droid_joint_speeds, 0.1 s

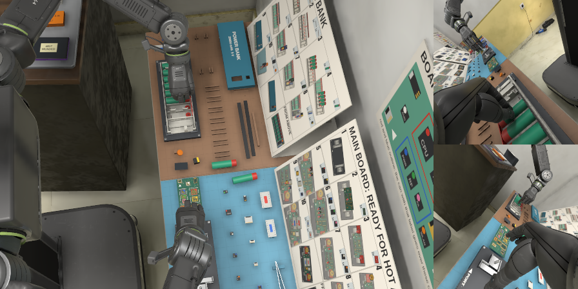R joints 97 52 -118 119 102 -34 -30, 408 -101 935, 0 0 -100, 9 100 0, 81, tips 13 -10 103, 18 89 104, 3 90 105, -11 90 102, -24 88 86. L joints 88 68 -113 98 126 -52 -82, 434 275 889, 0 0 -100, 3 100 0, 0, tips 12 -33 105, 14 -41 105, 5 -37 58, -8 -35 51, -18 -33 47. Torso joints 749. Base. Camera 417 -417 2140, 7 39 -92, 99 -16 1

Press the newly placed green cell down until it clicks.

[0.00, 0.00, 0.00, -0.01, 0.01, 0.00, -0.01, 0.00, 0.000, 0.000, 0.000, 0.000, 0.000, 0.000, 0.000, 0.000, 0.000, 0.000, 0.000, 0.000, 0.000, 0.000, 0.000, 0.00, -0.01, 0.00, -0.01, 0.00, 0.00, 0.00, 1.00, 0.000, 0.000, 0.000, 0.000, 0.000, 0.000, 0.000, 0.000, 0.000, 0.000, 0.000, 0.000, 0.000, 0.000, 0.000, -0.001, 0.000, 0.000, 0.00]
